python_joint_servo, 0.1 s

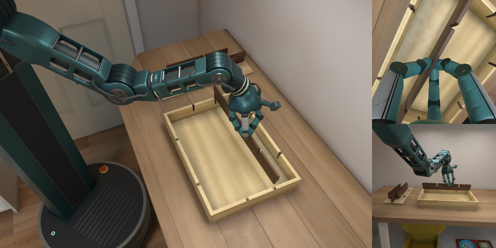R joints -24 44 65 6 -69 148, 644 227 117, 19 -18 -96, -63 -78 2, 0, tips 0 -13 152, 5 3 151, -5 3 150. Torso joints 673. Base. Camera 790 -342 846, -34 55 -76, 88 47 -6
arm.servo_j([-0.424, 0.769, 1.141, 0.109, -1.199, 2.575])
arm.gripper.move(0.000)
arm.move_thumb(0.000, -0.013, 0.152)
arm.move_index(0.005, 0.003, 0.151)
arm.move_middle(-0.005, 0.003, 0.150)
torso.move(0.673)
base.move(0.000, 0.000, 0.000)

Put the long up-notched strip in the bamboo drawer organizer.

arm.servo_j([-0.426, 0.756, 1.137, 0.098, -1.170, 2.591])
arm.gripper.move(0.041)
arm.move_thumb(0.000, 0.020, 0.129)
arm.move_index(-0.029, -0.017, 0.116)
arm.move_middle(0.029, -0.016, 0.116)
